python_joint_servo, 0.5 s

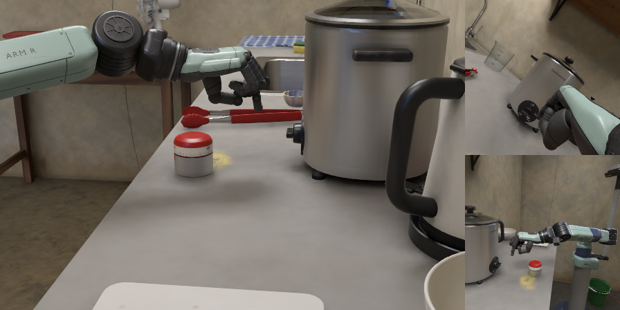R joints 82 -76 90 58 35 34 45, 463 673 1014, 55 15 -82, 79 22 57, 0, tips 21 44 80, 17 48 124, 6 43 75, -10 41 66, -22 38 60. Camera 547 -247 1254, -12 94 -33, 99 13 -1
arm.servo_j([1.435, -1.328, 1.573, 1.012, 0.617, 0.602, 0.786])
arm.gripper.move(0.000)
arm.move_thumb(0.021, 0.044, 0.080)
arm.move_index(0.017, 0.048, 0.124)
arm.move_middle(0.006, 0.043, 0.075)
arm.move_ring(-0.010, 0.041, 0.066)
arm.move_little(-0.022, 0.038, 0.060)

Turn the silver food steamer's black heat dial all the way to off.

arm.servo_j([1.598, -1.396, 1.560, 0.773, 0.620, 0.667, 0.884])
